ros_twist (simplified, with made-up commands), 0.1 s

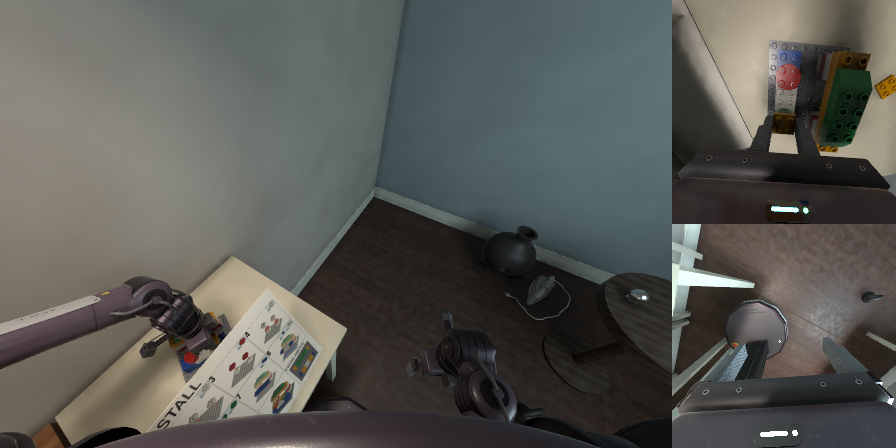R 243 -250 118, 0 0 -100, 0 -100 0, 110. L 336 360 77, 0 -1 -100, 80 60 0, 31. Base. Camera 131 1 806, 67 -1 -75, -2 -100 0

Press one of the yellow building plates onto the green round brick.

right_twist: {linear: {x: 0.000, y: 0.000, z: 0.000}, angular: {x: 0.00, y: 0.00, z: 0.00}}
right_gripper: {position: 0.110}
left_twist: {linear: {x: 0.000, y: 0.000, z: 0.000}, angular: {x: 0.00, y: 0.00, z: 0.00}}
left_gripper: {position: 0.045}
cmd_vel: {linear: {x: 0.000, y: 0.000}, angular: {z: 0.00}}
